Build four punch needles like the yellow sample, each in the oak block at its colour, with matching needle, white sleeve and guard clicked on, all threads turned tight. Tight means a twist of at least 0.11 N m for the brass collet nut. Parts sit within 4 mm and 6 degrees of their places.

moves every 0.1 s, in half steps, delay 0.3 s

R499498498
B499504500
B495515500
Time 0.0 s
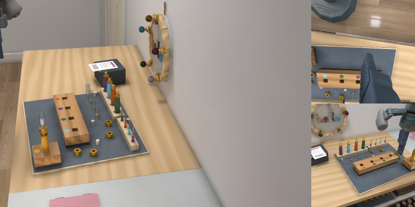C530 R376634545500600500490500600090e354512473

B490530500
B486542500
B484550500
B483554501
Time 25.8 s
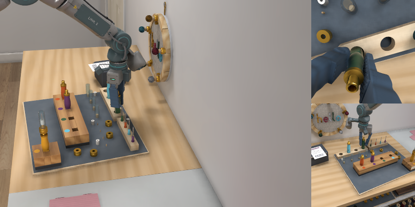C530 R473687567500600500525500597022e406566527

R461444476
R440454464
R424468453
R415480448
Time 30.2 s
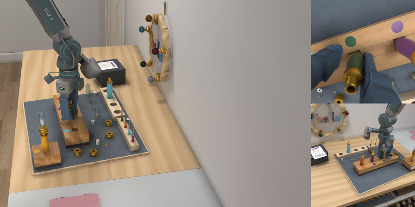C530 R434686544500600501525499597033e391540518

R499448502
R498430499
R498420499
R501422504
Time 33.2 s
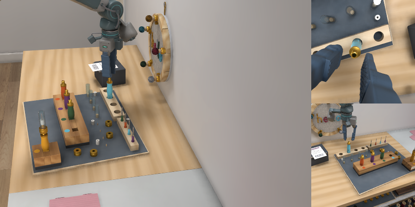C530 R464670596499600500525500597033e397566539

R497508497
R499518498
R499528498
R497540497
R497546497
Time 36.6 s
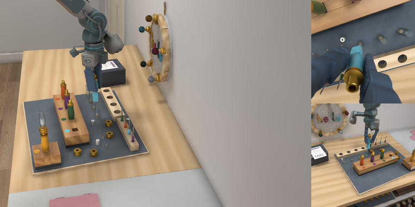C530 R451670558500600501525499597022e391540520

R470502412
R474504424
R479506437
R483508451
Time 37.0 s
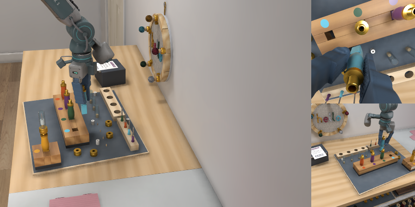C530 R445670538500600501524499597022e389533510

R487508467498500499500
R491508481
R496504491
hold
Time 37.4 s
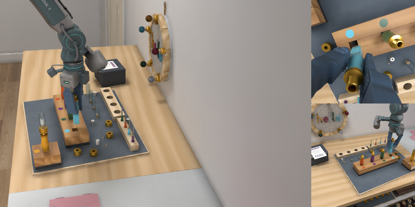C530 R441673527500600501524499597022e388531505

R499498498
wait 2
R498502499
R498508499502502499500
R498512499
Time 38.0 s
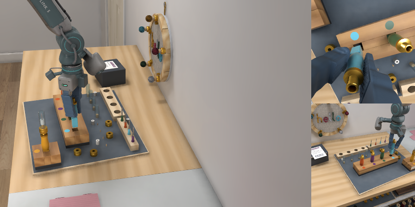C530 R441674526500600500524500597022e389531505

R497516497
R497518497
R498518499
R498522499
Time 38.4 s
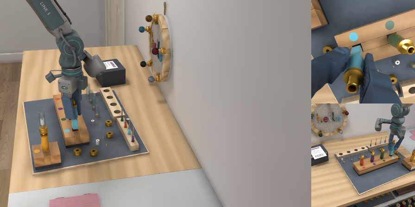C530 R441676526500600501525499597022e390532505

R498526499
R499526498
R499522498
R499514498
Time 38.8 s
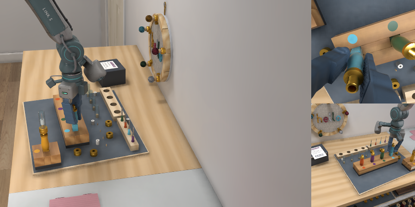C530 R441681527500600501525499597022e393535506

R499508498
hold
hold
R498500499500500500510
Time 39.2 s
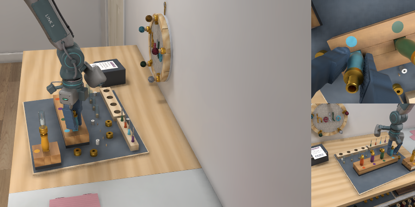C530 R441686526500600501525499597022e396539508

R498500499500500500509
hold
hold
hold
hold
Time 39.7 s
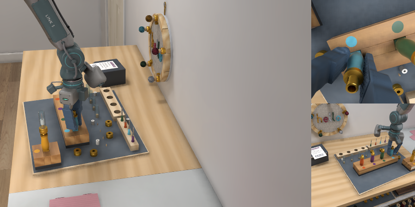C530 R441686526500600501525499597031e396539508

R498492499
R498482499
R499466502
R499444502
R500428500
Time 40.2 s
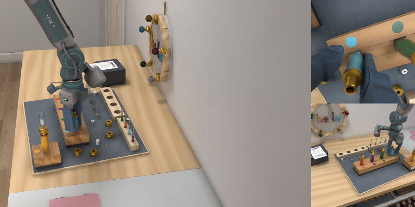C530 R441685527500600501525499597031e395538508

R498418499
R504422499502502501500
R518436503500504500500
R539458509500510500500
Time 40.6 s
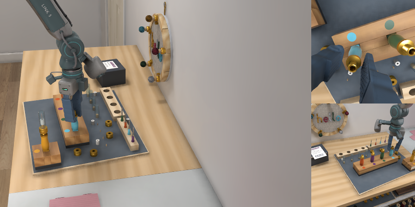C530 R441675527501600501525499597031e390532505

R562480516500516500500
R578500519499520502500
R589516522499526502500
R591526525500530500500
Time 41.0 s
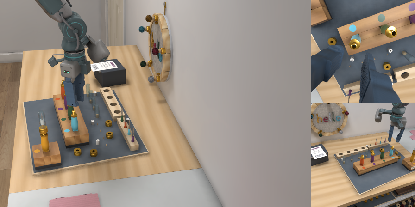C530 R445662528501600501529498596031e384527503

R589532524499530498500
R581532522499526498500
R570532518501520498500
R556530514501514498500
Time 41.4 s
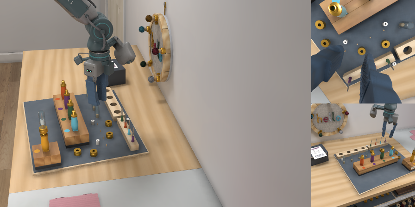C530 R466666534499600500549500587031e399542507

R543526510501508498500
R529520507501504498500
R514514502
R504508499
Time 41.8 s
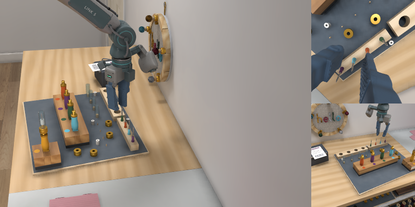C530 R481673538499600500560501580031e408555510

hold
hold
hold
R499498498500500500482
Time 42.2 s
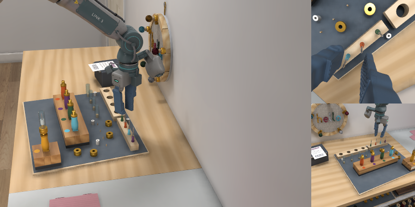C530 R484676538499600500561501579031e410558511

hold
hold
hold
R496500499
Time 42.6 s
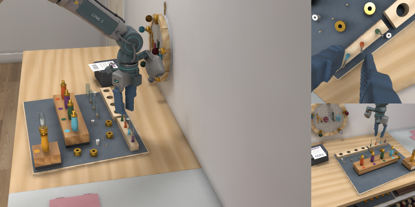C530 R484676538500600500561501579024e410558511

R498504499
R499512498
R499520498
R499528498
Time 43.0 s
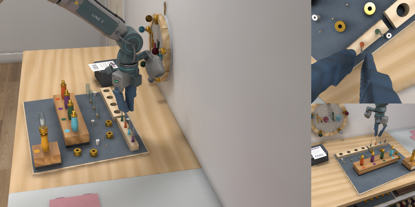C530 R484677538500600500561501579013e410558511

R498532499502500499500
R497532497
R495526494
R495516494
